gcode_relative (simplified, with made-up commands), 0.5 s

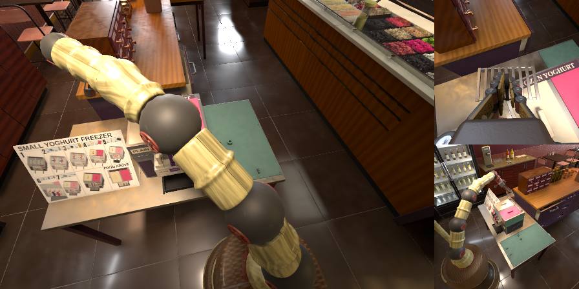R 762 429 400, 55 -19 -81, -31 -95 1, 9. Base. Camera 50 183 883, 57 -13 -81, -21 -98 1

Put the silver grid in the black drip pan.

G91 G1 X0.0 Y0.0 Z-0.1 A0.0 B0.0 C0.0 S0.0
M100 (base) -95.7 -88.6 0.1
